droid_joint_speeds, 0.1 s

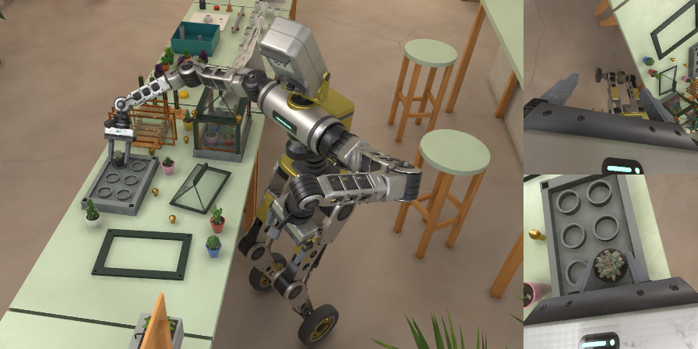R joints 62 72 -85 54 -44 57 -83, 480 -523 61, 42 41 -81, 70 -71 0, 50. L joints -34 117 50 83 -54 100 -163, 419 375 382, 0 -26 -97, 0 -97 26, 110. Torso joints 396. Base. Camera 994 979 1315, -48 -58 -66, -79 61 4

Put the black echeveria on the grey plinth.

[0.00, -0.01, 0.00, -0.01, 0.00, 0.00, -0.01, 0.41, 0.00, 0.00, 0.00, 0.00, 0.00, 0.00, 0.00, 0.00, 0.000, 0.000, 0.000, 0.00]
